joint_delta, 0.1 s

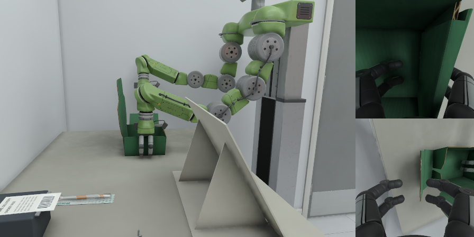R joints 12 6 79 29 136 154 23, 554 -215 145, 1 34 -94, 3 94 34, 43, tips 18 -30 131, 18 29 131, -18 29 131, -18 -30 131. L joints -5 17 21 73 122 144 36, 562 164 1, 2 2 -100, 3 100 2, 44, tips 18 30 130, 18 -30 130, -18 -30 130, -18 30 131. Torso joints 636. Base. Camera 605 1213 364, -16 -97 -20, -99 16 1

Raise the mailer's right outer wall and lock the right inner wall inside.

R499508493498500498502501t500501500i500500500m500500500r500500500 L491498479497506470524516i500485508m500488506r500500499 T499 B500500500
